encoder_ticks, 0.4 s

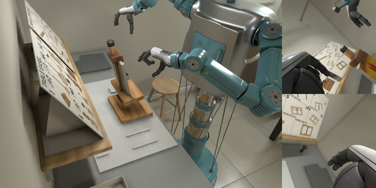R joints 139 51 -128 129 79 -109 132, 386 -353 472, 5 -19 -98, 37 -91 19, 90, tips 15 -6 124, 22 99 125, 4 99 125. L joints 58 37 -52 111 72 -40 -3, 477 6 438, 26 -51 -82, -37 73 -58, 48, tips 15 -4 124, 15 -89 125, 6 -44 74. Torso joints 466. Camera 957 651 895, -46 -65 -60, -84 55 5
3633,2629,589,3516,2947,810,3547,90,15,-6,124,22,99,125,4,99,125,2706,2473,1453,3317,2871,1587,2014,48,15,-4,124,15,-89,125,6,-44,74,466

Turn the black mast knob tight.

3638,2640,585,3529,2939,807,3541,90,15,-6,124,22,99,125,4,99,125,2706,2473,1453,3317,2869,1587,2016,47,15,-4,124,16,-89,126,6,-44,75,466
